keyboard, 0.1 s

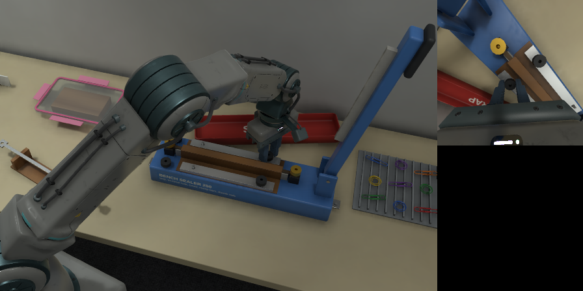R 133 868 744, 1 100 0, -79 1 -61, 23. Base. Camera 951, 1 75 66, 100 -2 0

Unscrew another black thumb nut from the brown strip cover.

> a1 q12 x23
